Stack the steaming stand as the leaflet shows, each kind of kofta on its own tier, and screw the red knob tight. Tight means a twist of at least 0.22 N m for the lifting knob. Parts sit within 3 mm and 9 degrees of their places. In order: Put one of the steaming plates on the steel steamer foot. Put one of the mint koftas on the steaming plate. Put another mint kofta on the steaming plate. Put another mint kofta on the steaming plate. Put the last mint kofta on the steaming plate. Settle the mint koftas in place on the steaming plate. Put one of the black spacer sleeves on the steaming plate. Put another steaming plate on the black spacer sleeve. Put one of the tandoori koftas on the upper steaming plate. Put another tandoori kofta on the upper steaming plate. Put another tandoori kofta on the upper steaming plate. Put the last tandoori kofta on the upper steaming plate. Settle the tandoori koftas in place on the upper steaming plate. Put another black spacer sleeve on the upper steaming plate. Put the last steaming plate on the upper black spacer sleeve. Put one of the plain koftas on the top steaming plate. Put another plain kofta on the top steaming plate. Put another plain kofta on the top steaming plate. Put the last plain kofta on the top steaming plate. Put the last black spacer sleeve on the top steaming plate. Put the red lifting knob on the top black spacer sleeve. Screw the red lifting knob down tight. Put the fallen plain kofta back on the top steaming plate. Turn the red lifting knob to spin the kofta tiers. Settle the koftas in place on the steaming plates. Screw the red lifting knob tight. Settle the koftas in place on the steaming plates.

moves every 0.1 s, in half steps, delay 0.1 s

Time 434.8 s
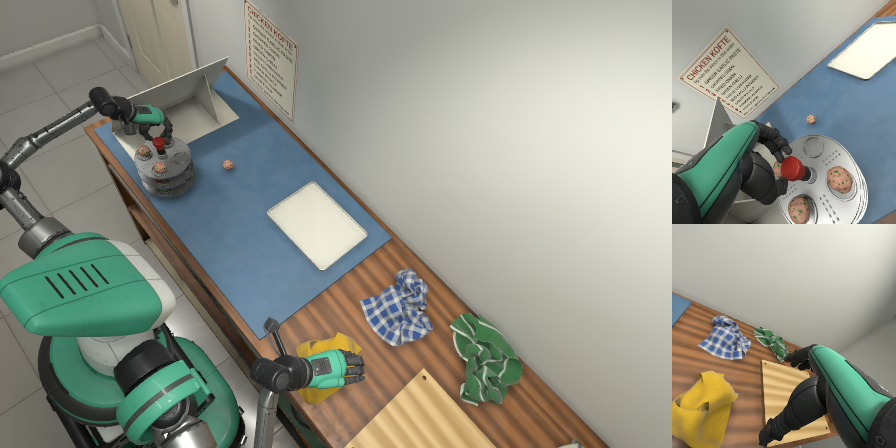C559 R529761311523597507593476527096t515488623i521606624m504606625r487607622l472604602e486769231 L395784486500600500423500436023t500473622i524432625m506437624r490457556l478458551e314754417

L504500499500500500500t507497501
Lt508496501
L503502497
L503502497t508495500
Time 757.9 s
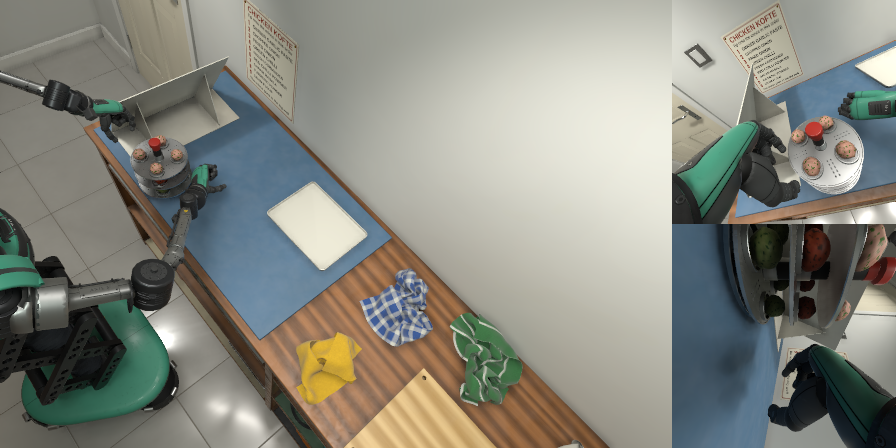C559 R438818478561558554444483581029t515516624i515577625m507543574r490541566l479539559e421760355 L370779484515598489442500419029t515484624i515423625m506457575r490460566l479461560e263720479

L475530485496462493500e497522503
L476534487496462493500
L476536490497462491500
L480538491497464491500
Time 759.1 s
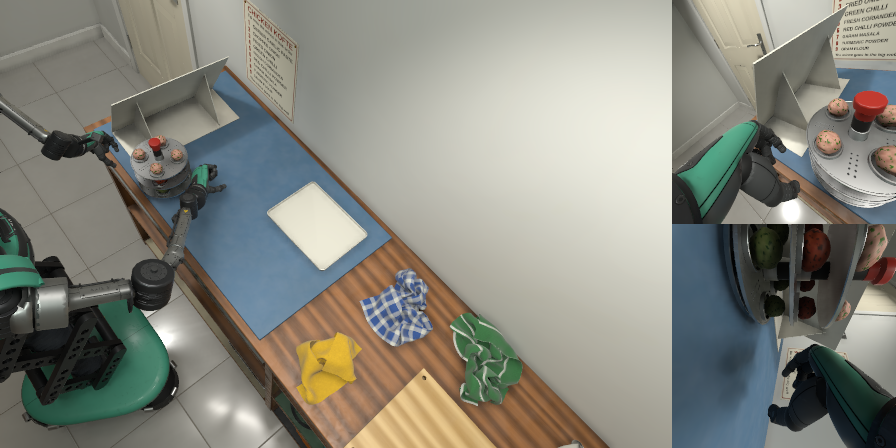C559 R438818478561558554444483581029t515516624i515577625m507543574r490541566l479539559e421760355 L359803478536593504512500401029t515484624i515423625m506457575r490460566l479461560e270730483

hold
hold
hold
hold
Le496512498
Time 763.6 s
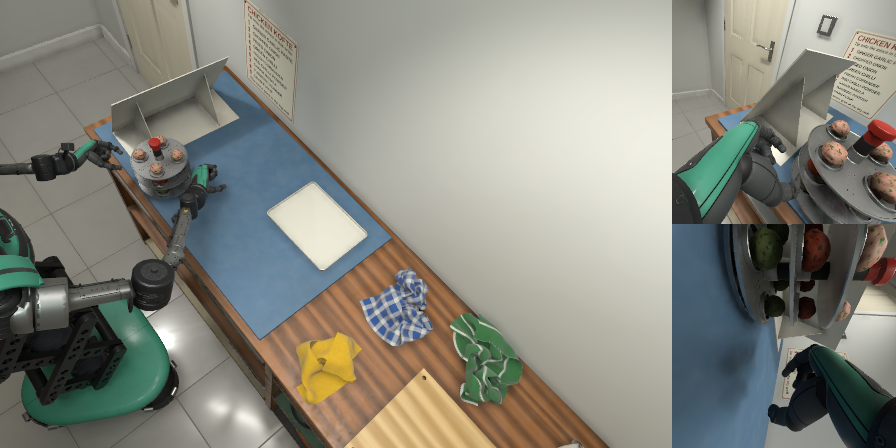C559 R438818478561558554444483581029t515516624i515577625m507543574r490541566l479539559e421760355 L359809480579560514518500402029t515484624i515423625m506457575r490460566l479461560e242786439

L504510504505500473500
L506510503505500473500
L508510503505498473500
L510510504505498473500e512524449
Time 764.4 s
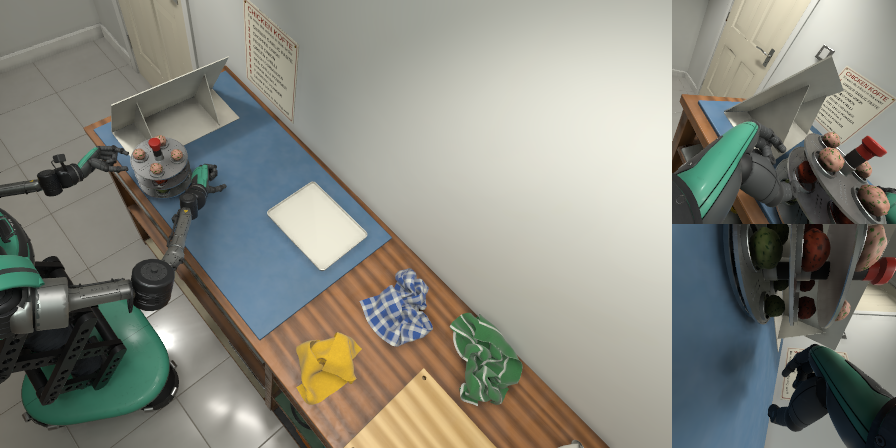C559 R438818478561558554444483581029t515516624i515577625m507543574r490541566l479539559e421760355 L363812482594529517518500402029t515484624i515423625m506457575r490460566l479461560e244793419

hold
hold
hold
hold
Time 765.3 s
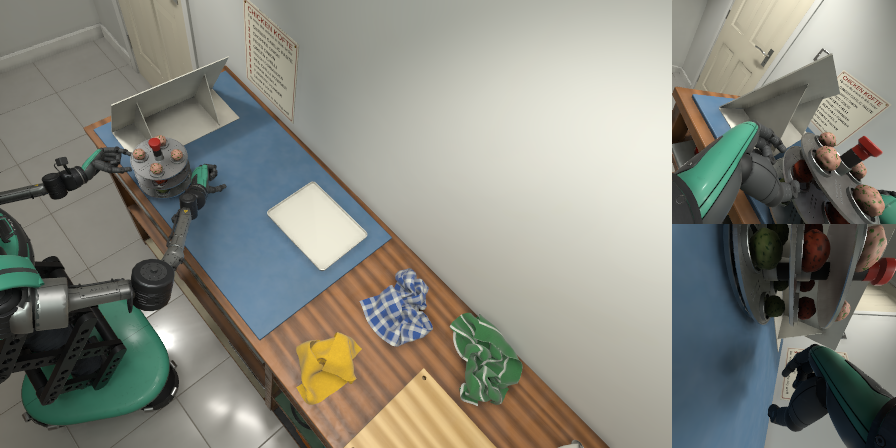C559 R438818478561558554444483581029t515516624i515577625m507543574r490541566l479539559e421760355 L366813481596524517518500402029t515484624i515423625m506457575r490460566l479461560e249797415

L530500502
L528498503
L528500503
L525500503
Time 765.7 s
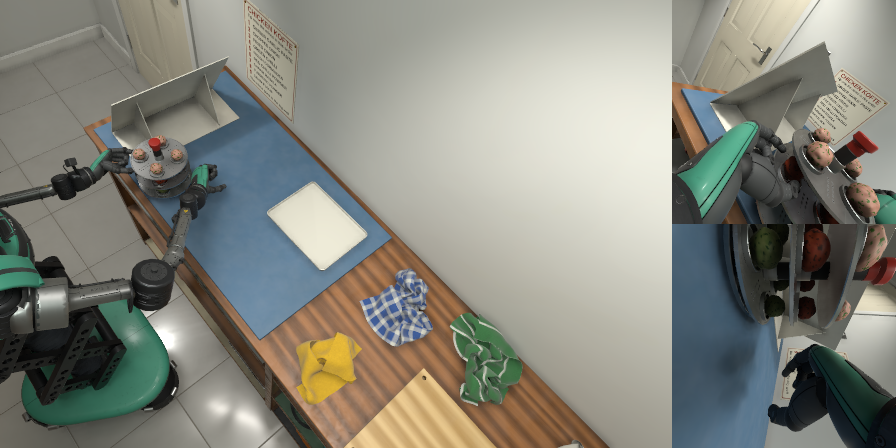C559 R438818478561558554444483581029t515516624i515577625m507543574r490541566l479539559e421760355 L372813482596524517518500402029t515484624i515423625m506457575r490460566l479461560e254799416

hold
L504500502
L500498500e497498508
hold
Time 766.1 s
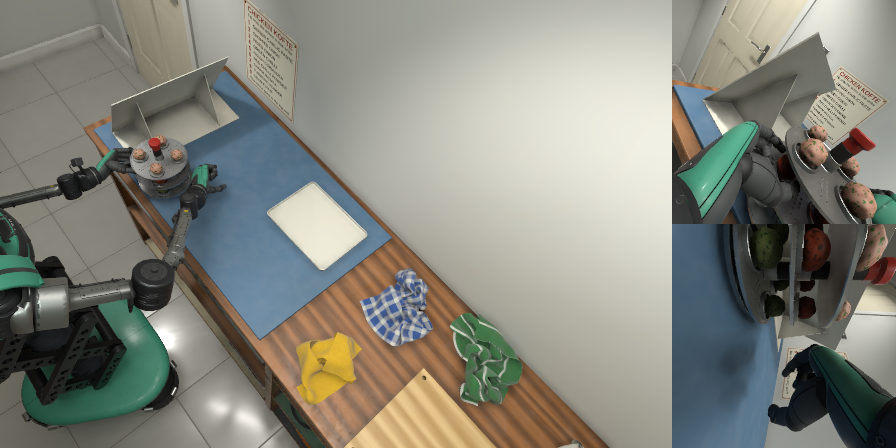C559 R439818478561558554444483581029t515516624i515577625m507543574r490541566l479539559e421760355 L375813482596524517518500402029t515484624i515423625m506457575r490460566l479461560e257801417

hold
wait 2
Lt500497500i500502500
Lt500495500i500505500
Lt500495500
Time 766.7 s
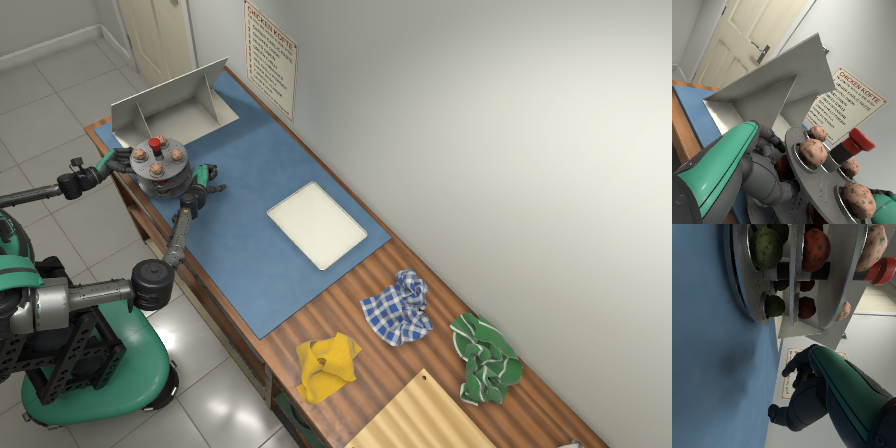C559 R438818478561558554444483581029t515516624i515577625m507543574r490541566l479539559e421760355 L375813482596524517518500402027t515482624i515424625m506457575r490460566l479461560e257800418

Lt500495500i500504500
Lt500495500i500504500
Li499504500
Lt500501500i499504500
Lt500497499i500503499m500500499r500500499
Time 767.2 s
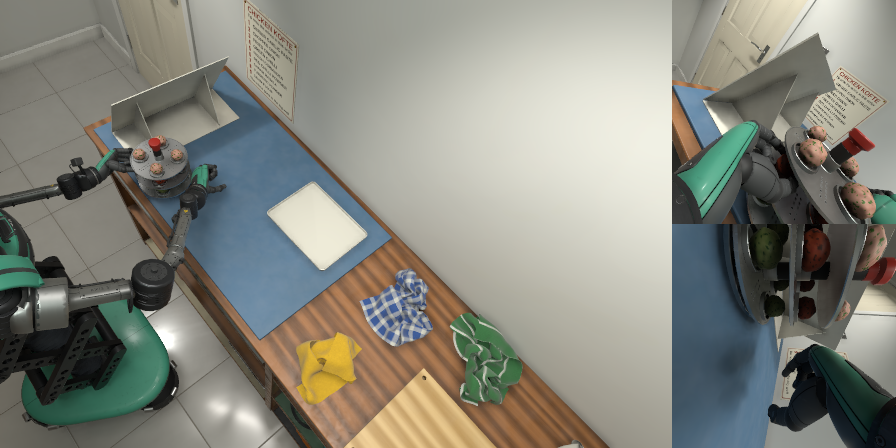C559 R438818478561558554444483581029t515516624i515577625m507543574r490541566l479539559e421760355 L375813482596524517518500402020t515477625i515428626m506457574r490460566l479461560e257800418

Lt501496499m500500498r500500498l500500498
Lt501493499i501503499m500500497r500500497
Lt500494499l500500497
Lt500495499i500504500m500500497r500499498
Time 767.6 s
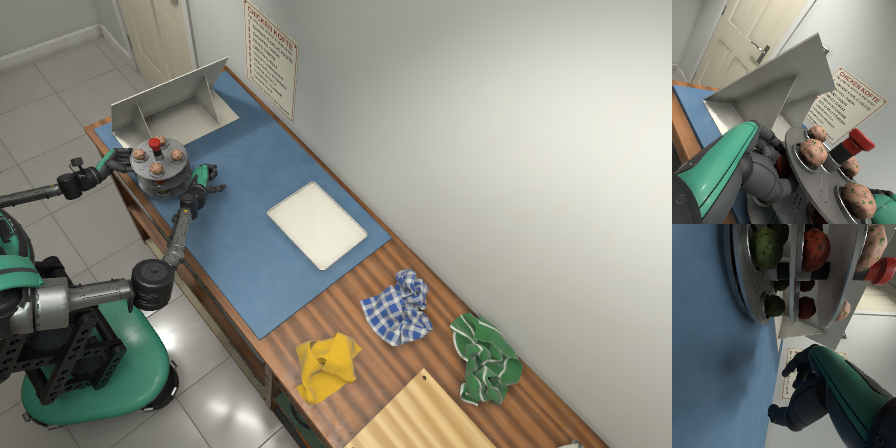C559 R438818478561558554444483581029t515516624i515577625m507543574r490541566l479539559e421760355 L375813482596524517518500402019t515477624i515429625m506457572r490460564l479461558e257800418

hold
Lr500499499
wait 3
L500498497
L502498496
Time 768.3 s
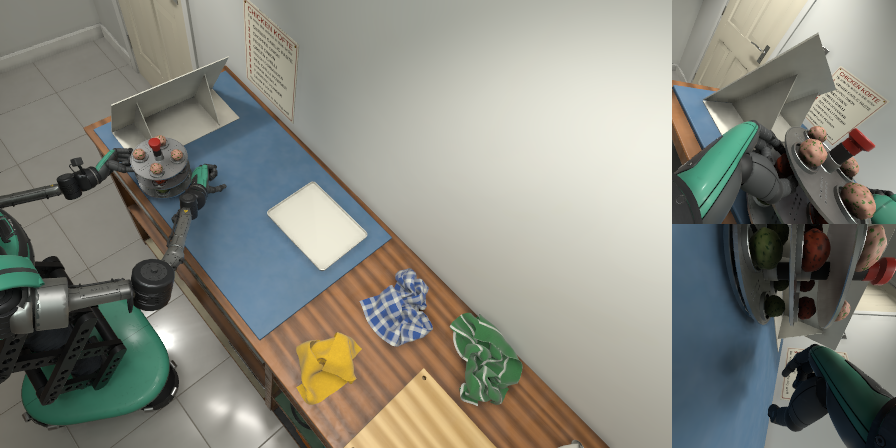C559 R438818478561558554444483581029t515516624i515577625m507543574r490541566l479539559e421760355 L375813482596524517518500402019t515477624i515429626m506457570r490459562l478461556e257800418

L500500494
L500500494
L500500494
hold
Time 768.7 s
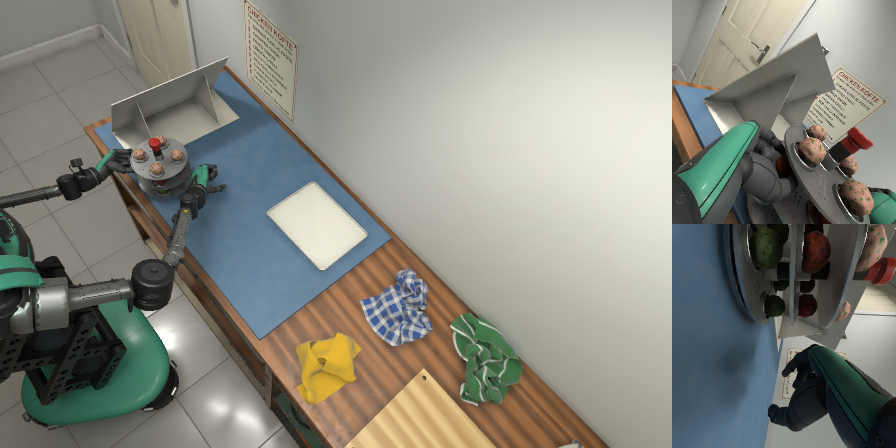C559 R438818478561558554444483581029t515516624i515577625m507543574r490541566l479539559e421760355 L375813481596524517518500402019t515477624i515429626m506457570r490459562l478461556e257800418

hold
hold
hold
hold
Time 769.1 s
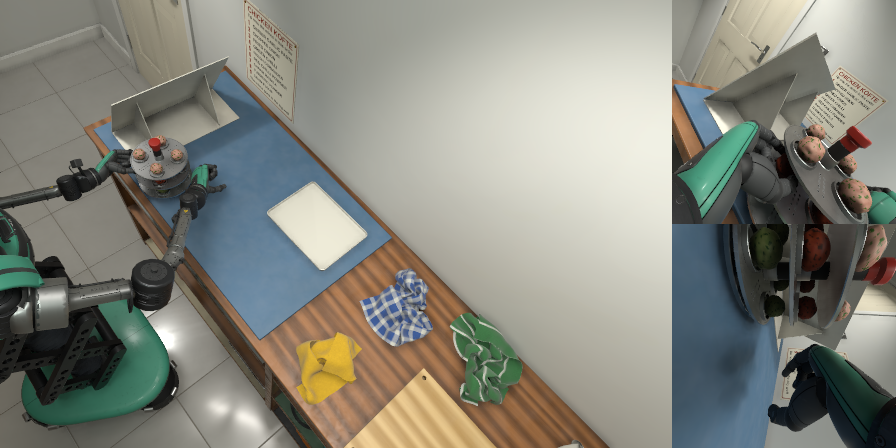C559 R438818478561558554444483581029t515516624i515577625m507543574r490541566l479539559e421760355 L376813481596524517518500402019t515477624i515429626m506457570r490459562l478461556e257800417

hold
Lt500498500i501502500
Lt500501500i500501500
Li500499500
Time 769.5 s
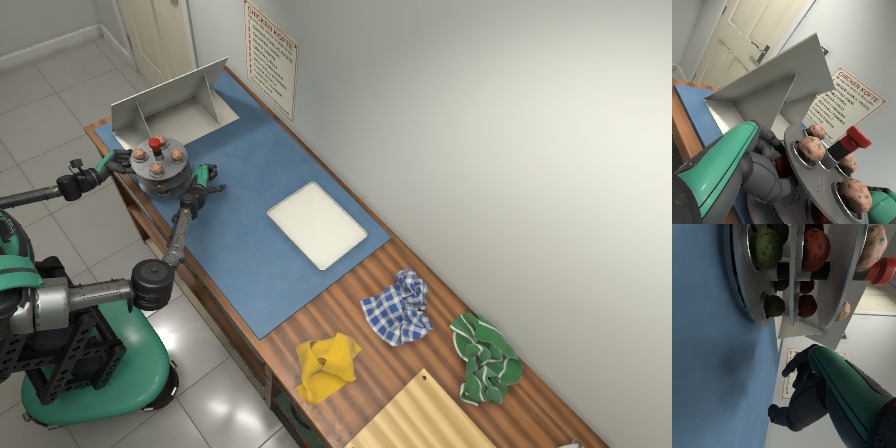C559 R438818478561558554444483581029t515516624i515577625m507543574r490541566l479539559e421760355 L376813481596524517518500402019t515477624i515428626m506457570r490459562l478461556e257800417

Lt500502500i500498500
Lt500502500i500497500
Lt500503500i500497500
Lt500505500i500496500m500500502r500500502l500500501
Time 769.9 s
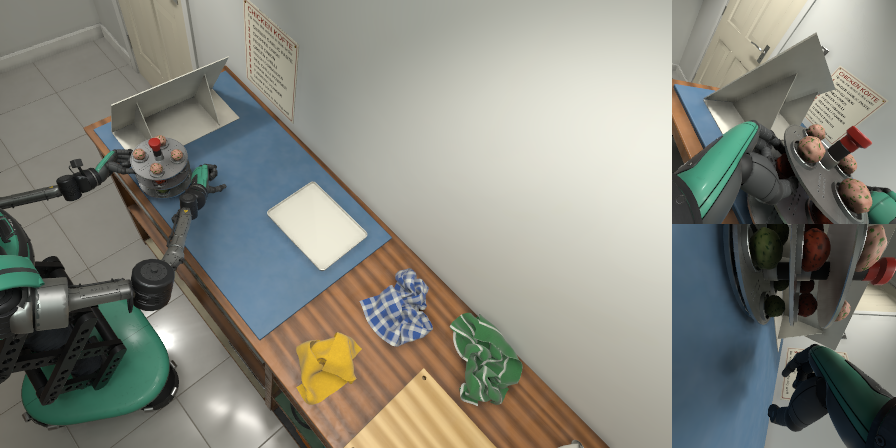C559 R438818478561558554444483581029t515516624i515577625m507543574r490541566l479539559e421760355 L376813481596524517518500402022t515479624i515426626m506457570r490459562l478461556e257800417

Lm500500503l500500502
Lm500500504
Lr500500502l500500502
hold
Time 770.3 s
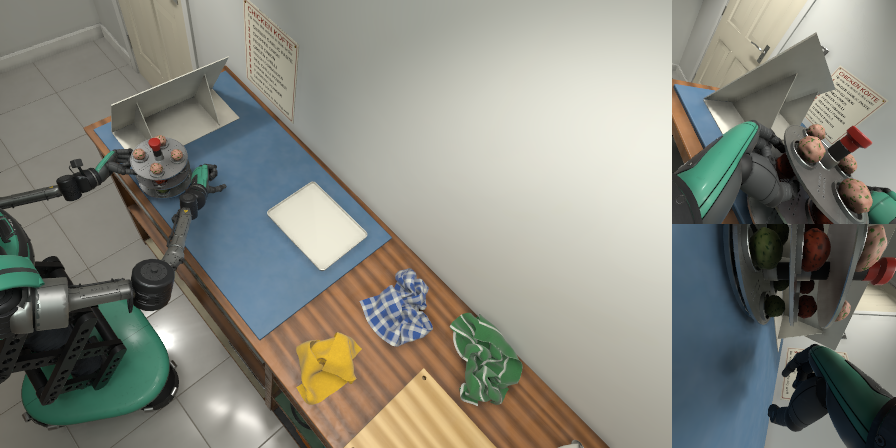C559 R438818478561558554444483581029t515516624i515577625m507543574r490541566l479539559e421760355 L376813481596524517518500402028t515483624i515423626m506457572r490459564l478461558e257800417

Lr500501501l501500501
Lr500501501
hold
hold
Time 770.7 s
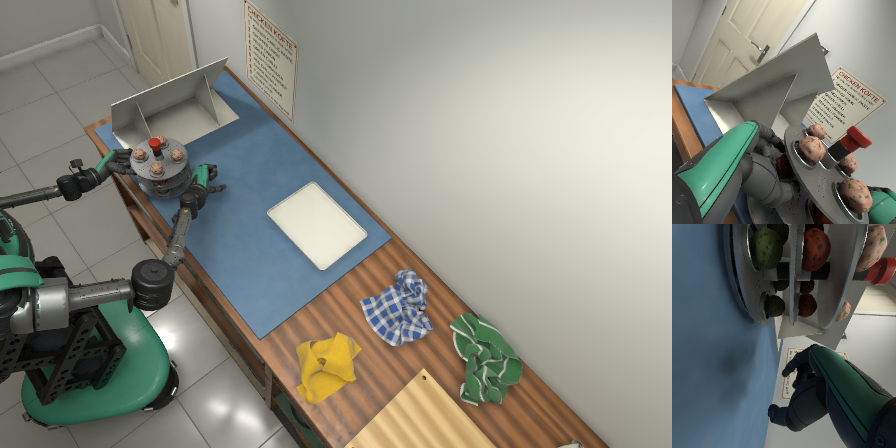C559 R438818478561558554444483581029t515516624i515577625m507543574r490541566l479539559e421760355 L376813481596524517518500402029t515483624i515422626m506457574r491460566l479461559e257800417

L497500497
L493500496
L490500496
L490500496
L490500496
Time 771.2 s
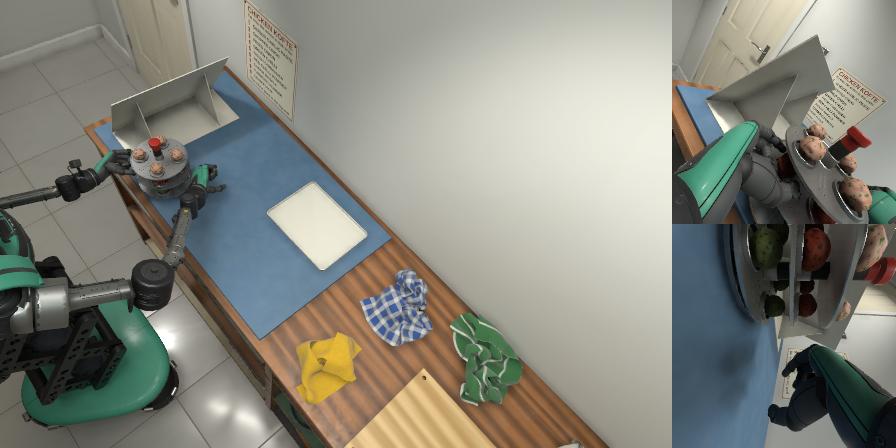C559 R438818478561558554444483581029t515516624i515577625m507543574r490541566l479539559e421760355 L375813480596524517518500402029t515484624i515422626m506457574r491460566l479461559e256800416

L493498496
hold
L500500497
hold
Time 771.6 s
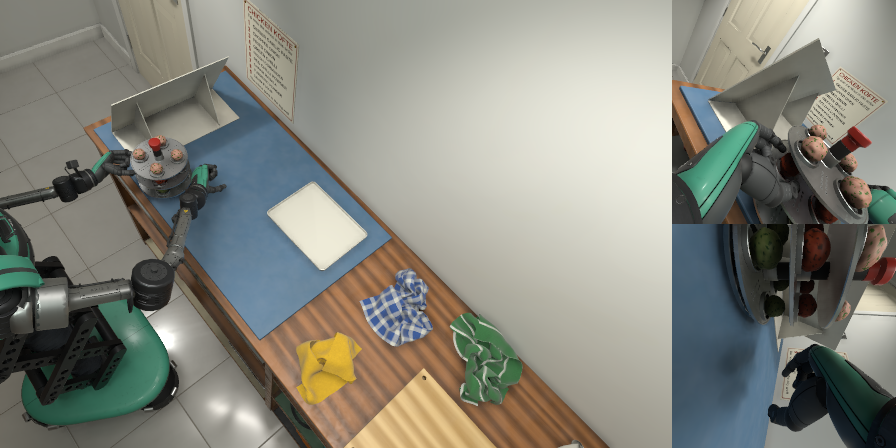C559 R438818478561558554444483581029t515516624i515577625m507543574r490541566l479539559e421760355 L373813480596524517518500402029t515484624i515422626m506457574r491460566l479461559e255800415

hold
L501500499
hold
L503498497
hold
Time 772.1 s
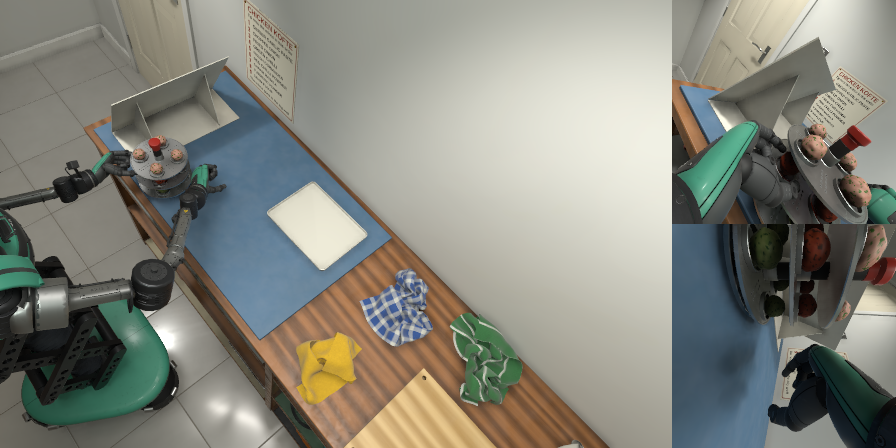C559 R438818478561558554444483581029t515516624i515577625m507543574r490541566l479539559e421760355 L373813479596524517518500402029t515484624i515422626m506457574r491460566l479461559e255800415

L500498497
hold
hold
L500500500
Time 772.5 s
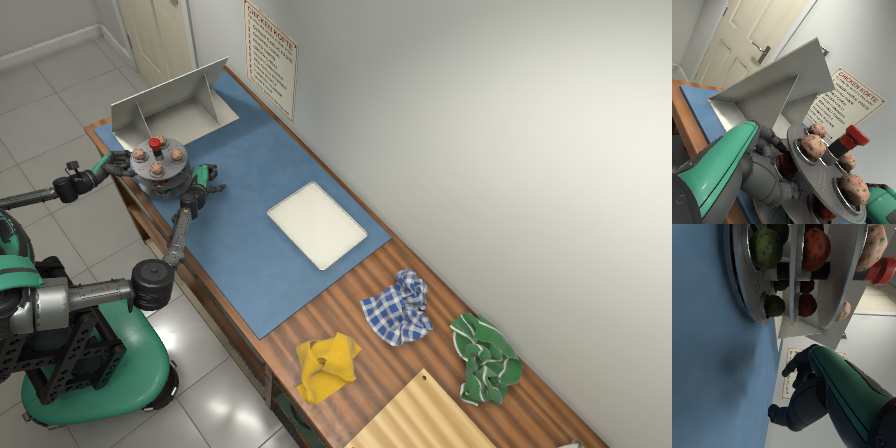C559 R438818478561558554444483581029t515516624i515577625m507543574r490541566l479539559e421760355 L374813479596524517518500402029t515484624i515422626m506457574r491460566l479461559e255800415

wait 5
L501500499
hold
hold
L501498499
hold
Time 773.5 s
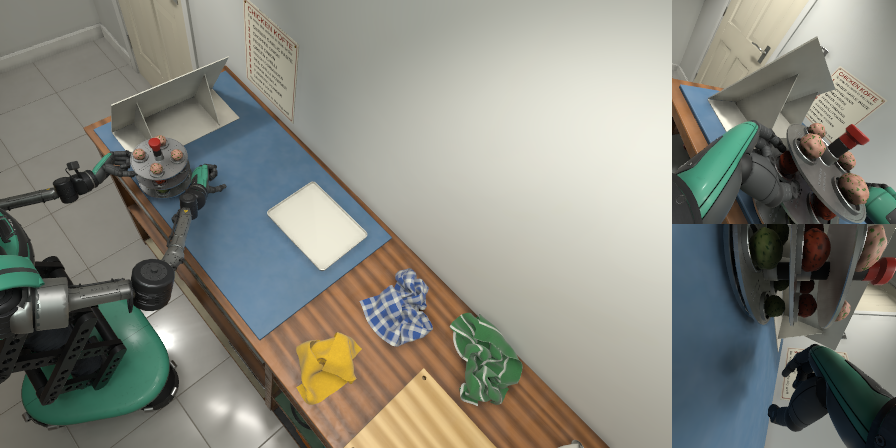C559 R438818478561558554444483581029t515516624i515577625m507543574r490541566l479539559e421760355 L374813479596524517518500402029t515484624i515422626m506457574r491460566l479461559e255800415

hold
L501500499
hold
hold
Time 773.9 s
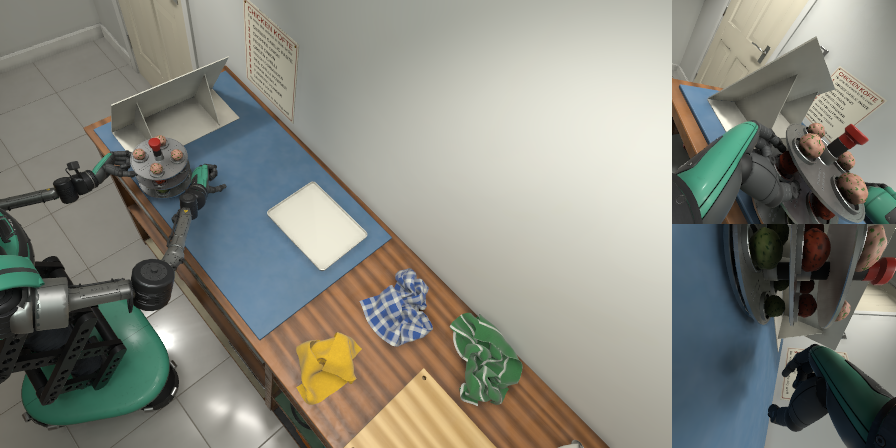C559 R438818478561558554444483581029t515516624i515577625m507543574r490541566l479539559e421760355 L374813479596524517518500402029t515484624i515422626m506457574r491460566l479461559e255800415

hold
hold
L500500497
hold
hold
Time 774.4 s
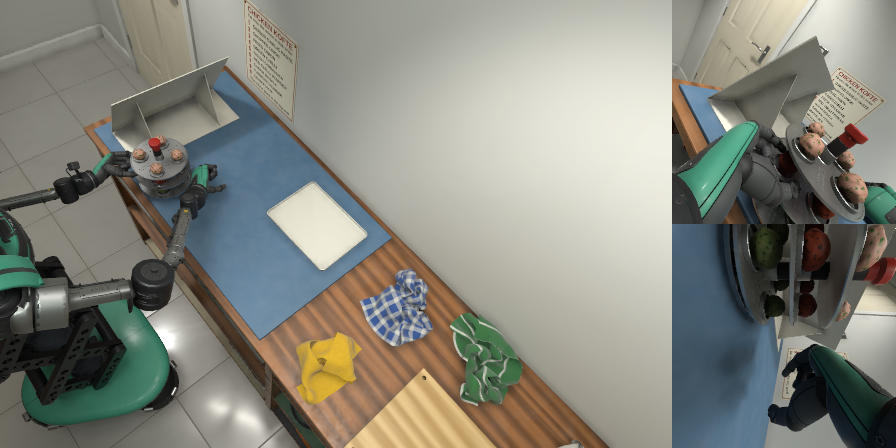C559 R438818478561558554444483581029t515516624i515577625m507543574r490541566l479539559e421760355 L374813478596524517518500402029t515484624i515422626m506457574r491460566l479461559e255800414

hold
L501498499
hold
hold
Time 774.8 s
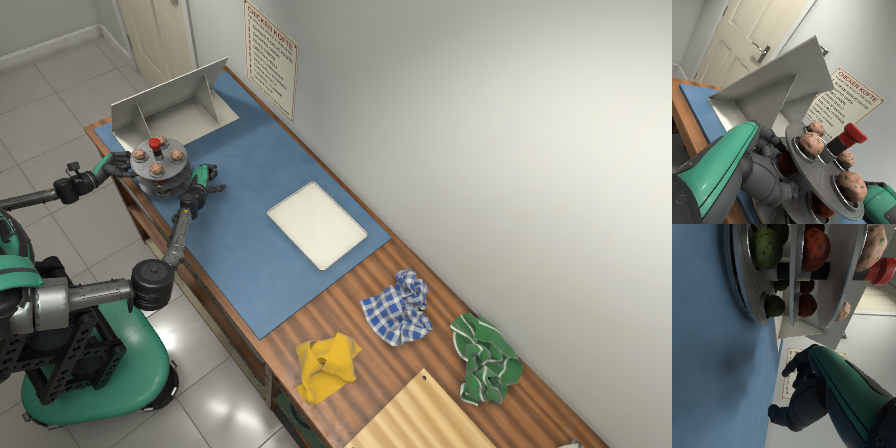C559 R438818478561558554444483581029t515516624i515577625m507543574r490541566l479539559e421760355 L374813478596524517518500402029t515484624i515422626m506457574r491460566l479461559e255800414

L500500500
hold
hold
hold
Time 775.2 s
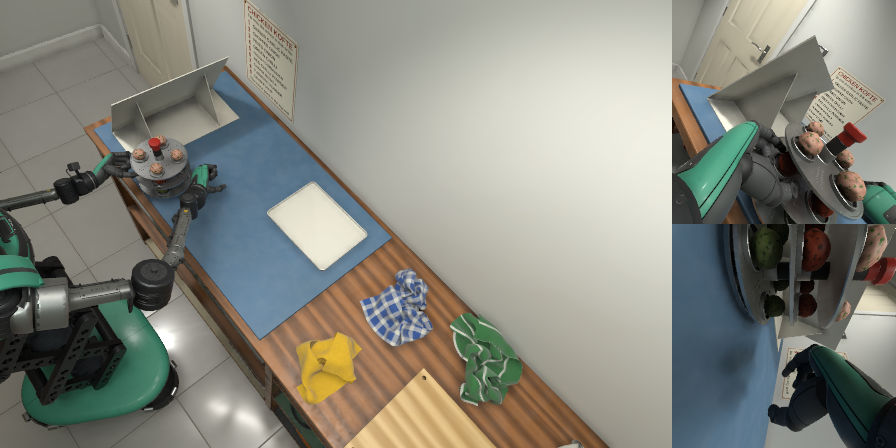C559 R438818478561558554444483581029t515516624i515577625m507543574r490541566l479539559e421760355 L374813478596524517518500402029t515484624i515422626m506457574r491460566l479461559e256800414

L499500501
L494500503
L484500501
L473498498e475488497
L468500495
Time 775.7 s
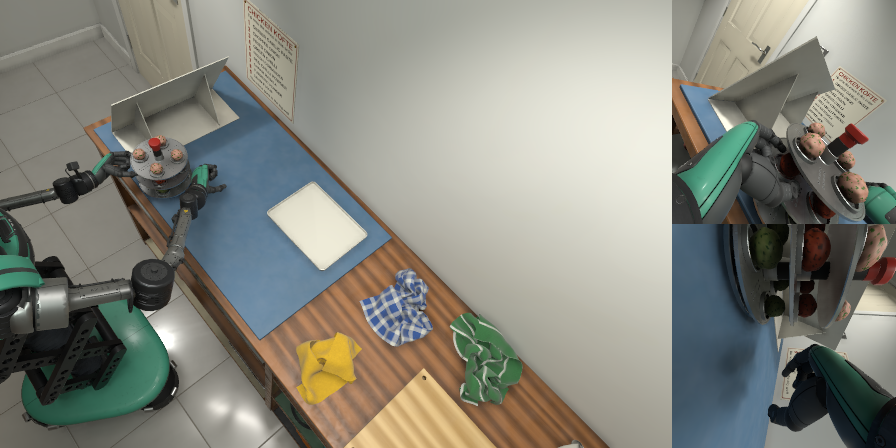C559 R438818478561558554444483581029t515516624i515577625m507543574r490541566l479539559e421760355 L373813478596524517518500402029t515484624i515422626m506457574r491460566l479461559e255800414

L465500495e475488474
L468500495e484490460
L470500495e485490464
L482498495
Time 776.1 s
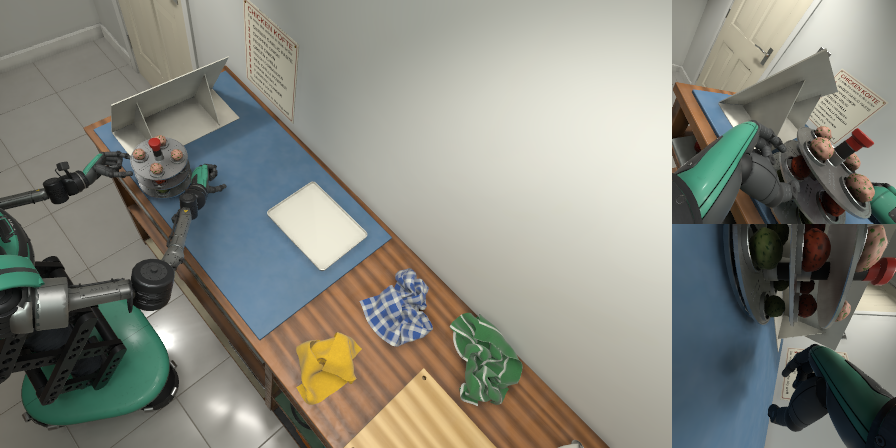C559 R438818478561558554444483581029t515516624i515577625m507543574r490541566l479539559e421760355 L366813478596524517518500402029t515484624i515422626m506457574r491460566l479461559e250797410

hold
hold
hold
hold
hold
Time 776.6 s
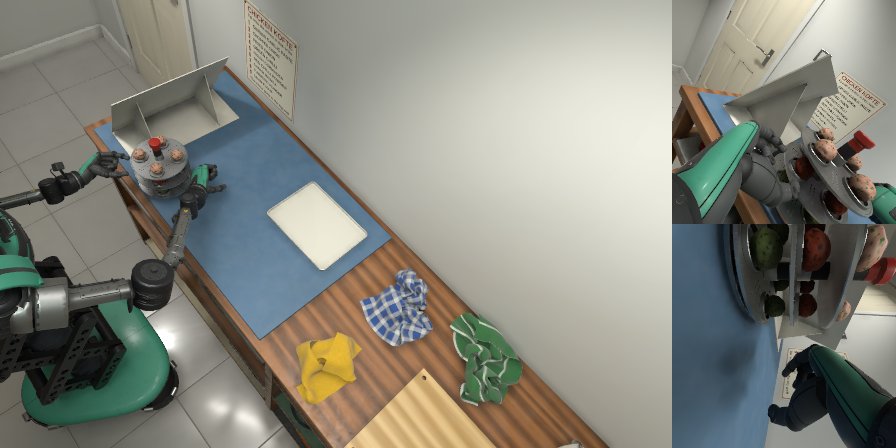C559 R438818478561558554444483581029t515516624i515577625m507543574r490541566l479539559e421760355 L364813477596524517518500402029t515484624i515422626m506457574r491460566l479461559e248796407

L508498503
L517498506
L524498508
L525500506
L525498506
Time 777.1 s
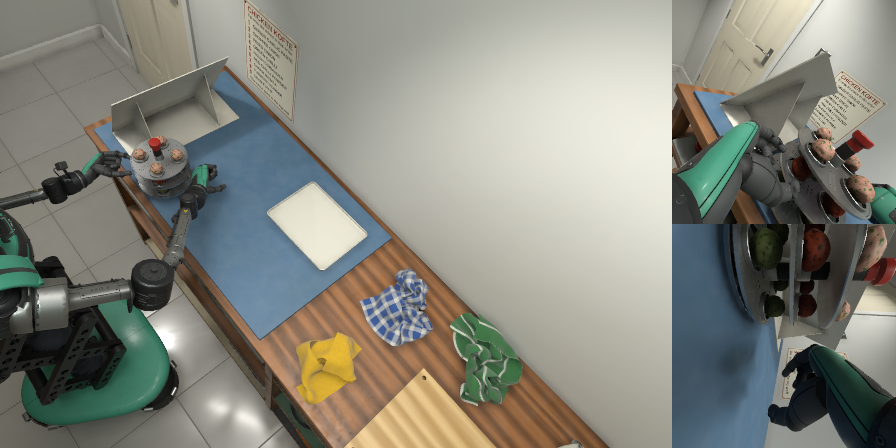C559 R438818478561558554444483581029t515516624i515577625m507543574r490541566l479539559e421760355 L367813478596524517518500402029t515484624i515422626m506457574r491460566l479461559e250798409

L524500505
L524498505
L524498505
L523500503
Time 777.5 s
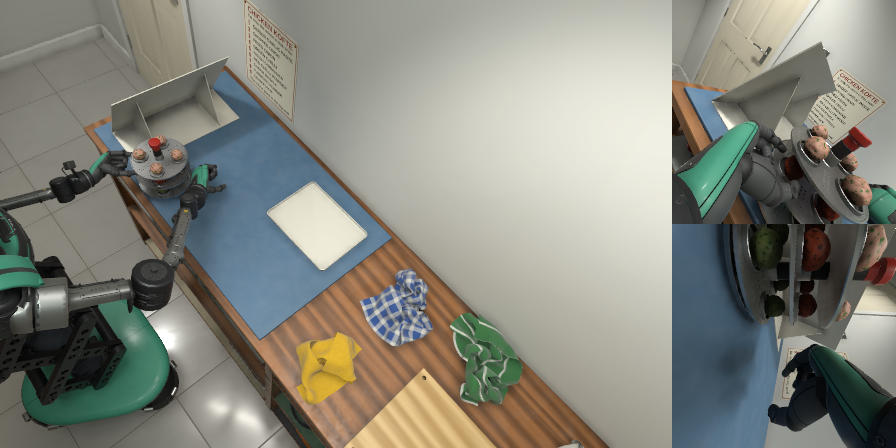C559 R438818478561558554444483581029t515516624i515577625m507543574r490541566l479539559e421760355 L372813479596524517518500402029t515484624i515422626m506457574r491460566l479461559e255800411

L520500503
L513500502e507504516
Le500500514
hold
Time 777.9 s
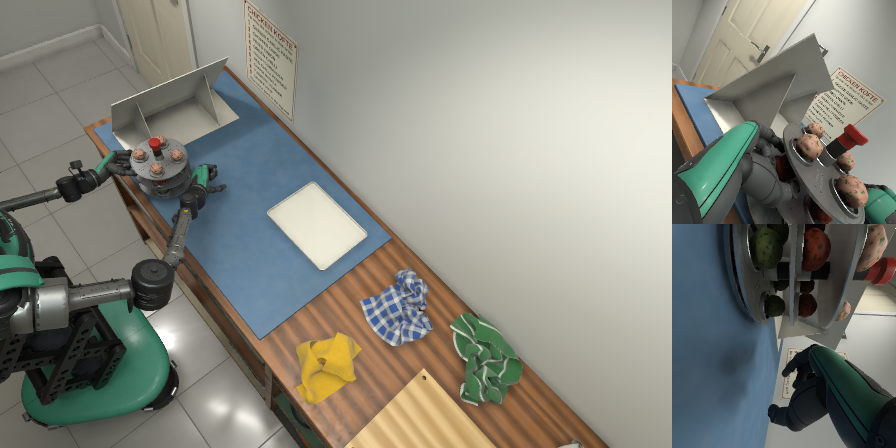C559 R438818478561558554444483581029t515516624i515577625m507543574r490541566l479539559e421760355 L376813480596524517518500402029t515484624i515422626m506457574r491460566l479461559e258801413

hold
hold
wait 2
L500502500
Lt501497500i500504500
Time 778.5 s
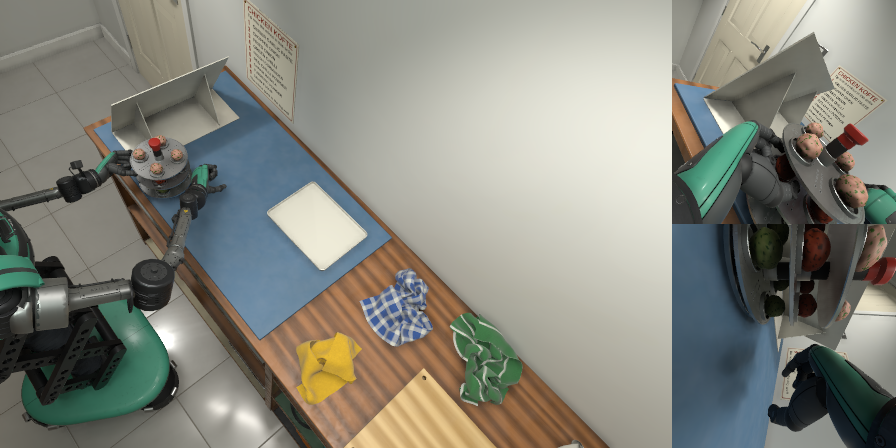C559 R438818478561558554444483581029t515516624i515577625m507543574r490541566l479539559e421760355 L376813480596524517518500402029t515484624i515422626m506457574r491460566l479461559e258801414

L499502499t501495500i500506500
Lt500495500i500506500
Lt500496500i500506499
Lt500496500i500506499
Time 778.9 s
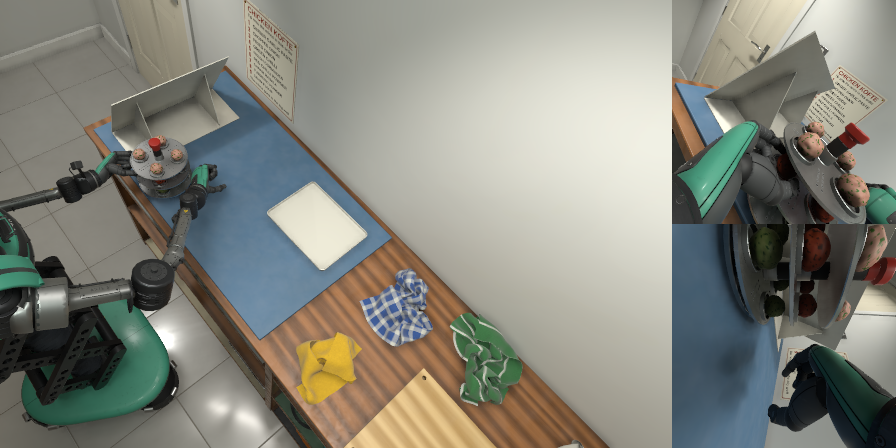C559 R438818478561558554444483581029t515516624i515577625m507543574r490541566l479539559e421760355 L376813480596524517518500402023t515480624i515427626m506457574r491460566l479461559e258801414

Li500506500
Lt500499500i500502500
Lm500499499r499500499l500500499
Lr499500498
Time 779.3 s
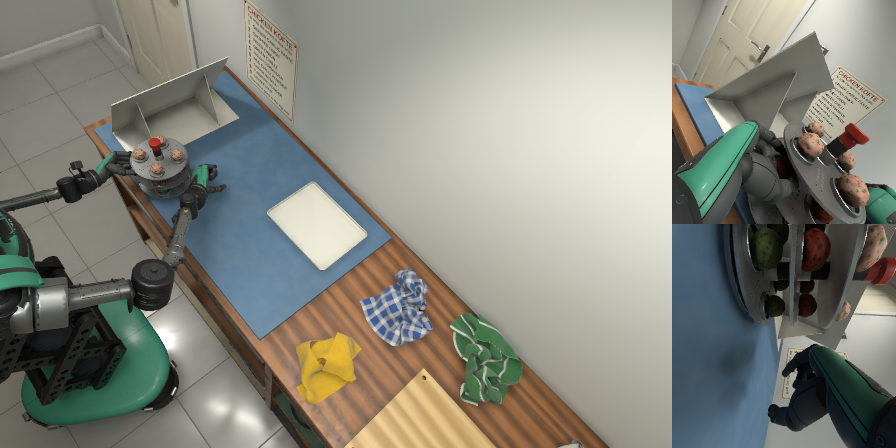C559 R438818478561558554444483581029t515516624i515577625m507543574r490541566l479539559e421760355 L376813480596524517518500402020t515478625i515430626m506457574r491460566l479461559e258801414

Lm500500498l500500498
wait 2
Lr500499499
hold
L501500501
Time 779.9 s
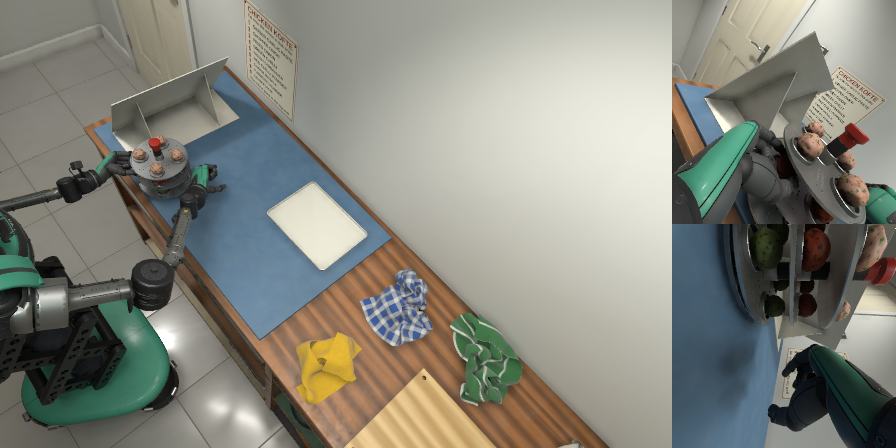C559 R438818478561558554444483581029t515516624i515577625m507543574r490541566l479539559e421760355 L376813480596524517518500402020t515479625i515430626m506457572r490460564l479461557e258801414

hold
L500498503
L500498503t500497499i500503499
hold
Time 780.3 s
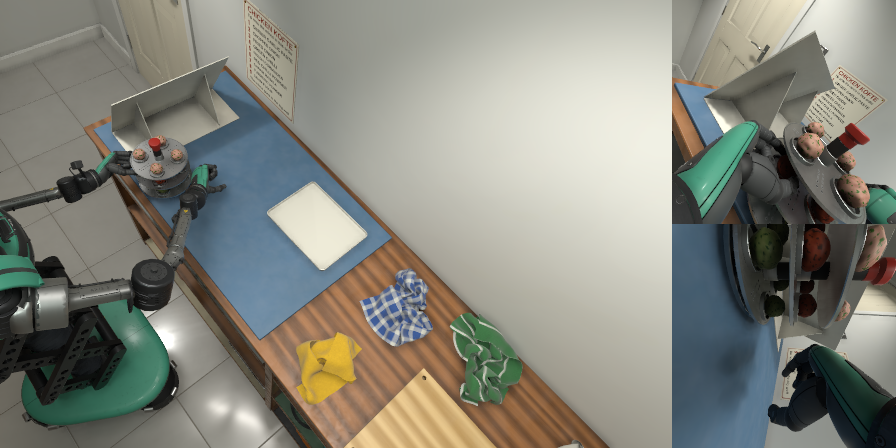C559 R438818478561558554444483581029t515516624i515577625m507543574r490541566l479539559e421760355 L376813480596524517518500402020t515479625i515430626m506457572r490459563l479461557e258801414

L500500503
L500500503i500502500
hold
hold
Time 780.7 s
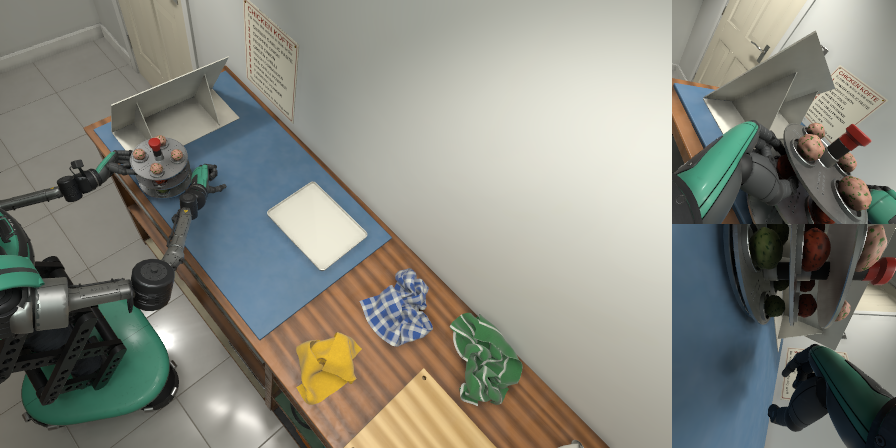C559 R438818478561558554444483581029t515516624i515577625m507543574r490541566l479539559e421760355 L376813481596524517518500402020t515478624i515430625m506457572r490459563l479461557e258801414

hold
hold
hold
hold
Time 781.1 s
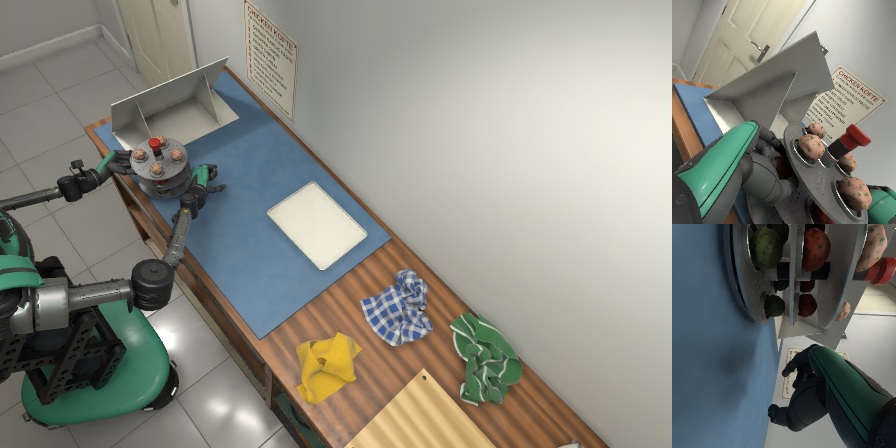C559 R438818478561558554444483581029t515516624i515577625m507543574r490541566l479539559e421760355 L376813481596524517518500402020t515478624i515430625m506457572r490459563l479461557e258801415

hold
hold
hold
hold
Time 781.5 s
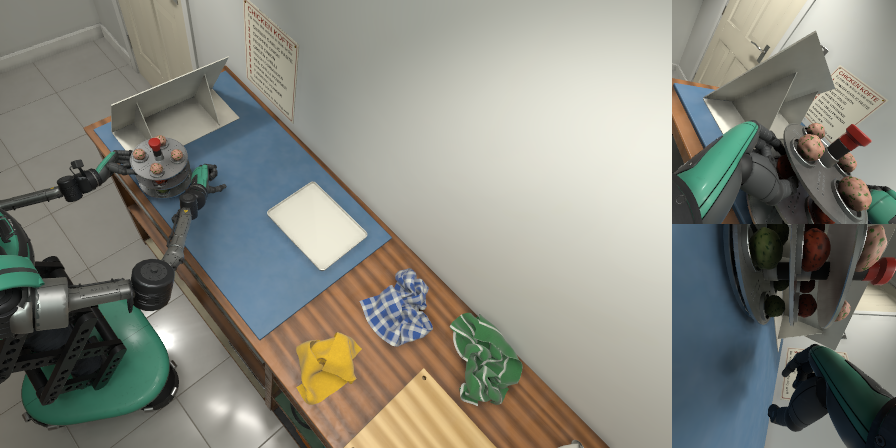C559 R438818478561558554444483581029t515516624i515577625m507543574r490541566l479539559e421760355 L376813481596524517518500402020t515478624i515430625m506457572r490459563l479461557e258801415

hold
hold
hold
hold
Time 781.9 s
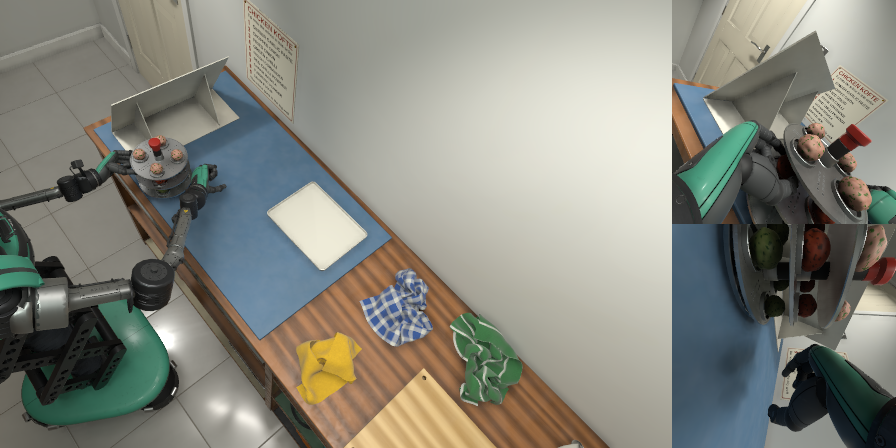C559 R438818478561558554444483581029t515516624i515577625m507543574r490541566l479539559e421760355 L376813481596524517518500402020t515478624i515430625m506457572r490459563l479461557e258801414

hold
hold
hold
hold
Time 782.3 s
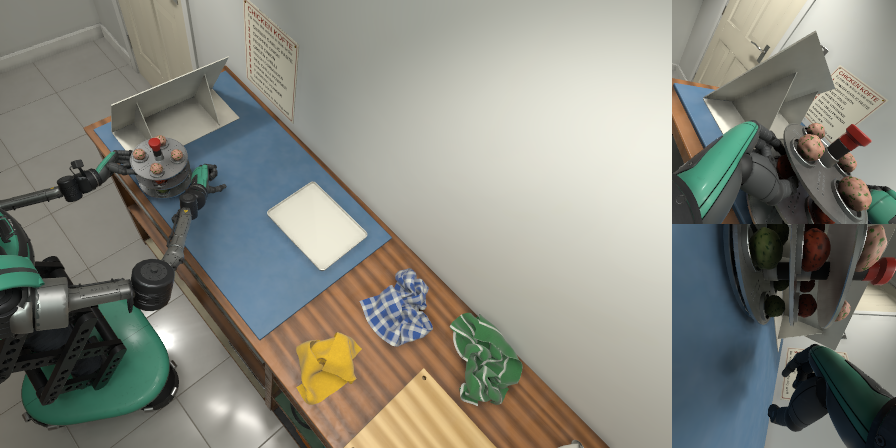C559 R438818478561558554444483581029t515516624i515577625m507543574r490541566l479539559e421760355 L376813481596524517518500402020t515478624i515430625m506457572r490459563l479461557e258801414

hold
hold
hold
hold
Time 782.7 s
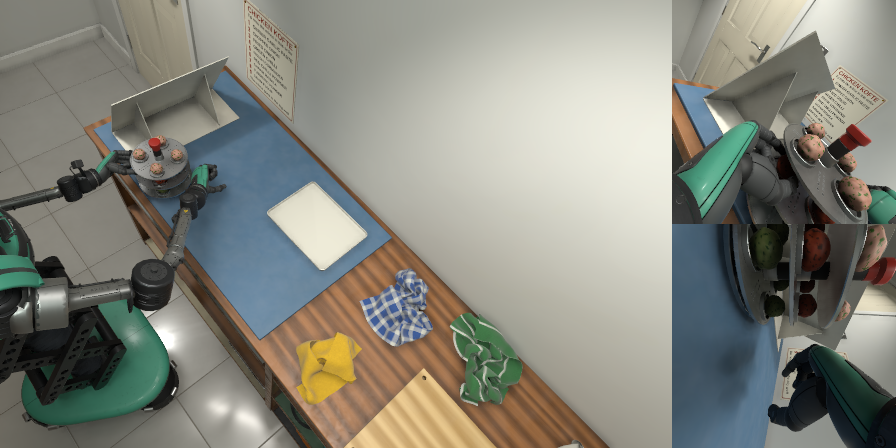C559 R438818478561558554444483581029t515516624i515577625m507543574r490541566l479539559e421760355 L376813481596524517518500402020t515478624i515430625m506457572r490459563l479461557e258801414

hold
hold
hold
hold
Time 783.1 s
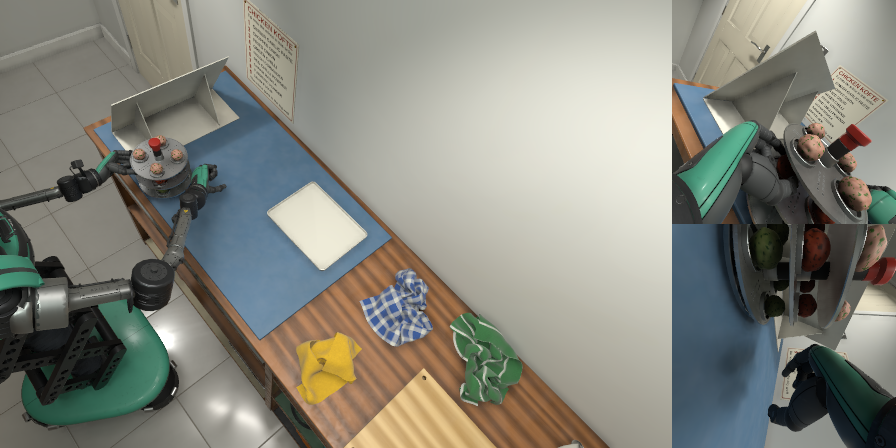C559 R438818478561558554444483581029t515516624i515577625m507543574r490541566l479539559e421760355 L376813481596524517518500402020t515478624i515430625m506457572r490459563l479461557e258801414

hold
hold
hold
hold
